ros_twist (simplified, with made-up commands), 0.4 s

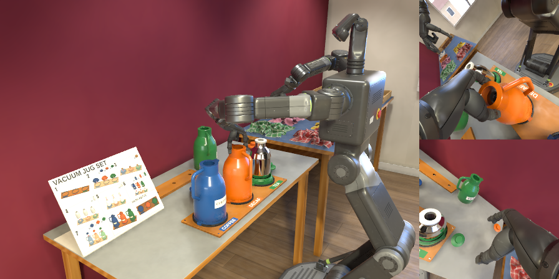R 400 -180 344, 0 0 -100, 100 0 0, 91, tips 15 -7 124, 24 98 127, 6 100 125, -10 40 66, -22 39 60. L 403 199 249, 0 0 -100, 33 94 0, 70, tips 15 -5 125, 23 -93 128, 6 -87 125, -10 -43 56, -22 -42 51. Base. Camera -392 1457 811, 57 -75 -33, -80 -60 -2

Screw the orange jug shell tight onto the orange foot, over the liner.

right_twist: {linear: {x: 0.001, y: 0.000, z: 0.000}, angular: {x: 0.00, y: 0.00, z: 0.00}}
right_gripper: {position: 0.092}
right_thumb: {thumb_x: 0.000, thumb_y: 0.000, thumb_z: 0.000}
right_index: {index_x: 0.000, index_y: 0.000, index_z: 0.000}
right_middle: {middle_x: 0.000, middle_y: 0.000, middle_z: 0.000}
right_ring: {ring_x: 0.000, ring_y: 0.000, ring_z: 0.000}
right_little: {little_x: 0.000, little_y: 0.000, little_z: 0.000}
left_twist: {linear: {x: 0.001, y: 0.001, z: -0.001}, angular: {x: 0.00, y: 0.00, z: -2.01}}
left_gripper: {position: 0.055}
left_thumb: {thumb_x: 0.000, thumb_y: 0.000, thumb_z: 0.000}
left_index: {index_x: 0.000, index_y: 0.000, index_z: 0.000}
left_middle: {middle_x: 0.000, middle_y: 0.000, middle_z: 0.000}
left_ring: {ring_x: 0.000, ring_y: 0.000, ring_z: 0.000}
left_little: {little_x: 0.000, little_y: 0.000, little_z: 0.000}
cmd_vel: {linear: {x: 0.000, y: 0.000}, angular: {z: 0.000}}
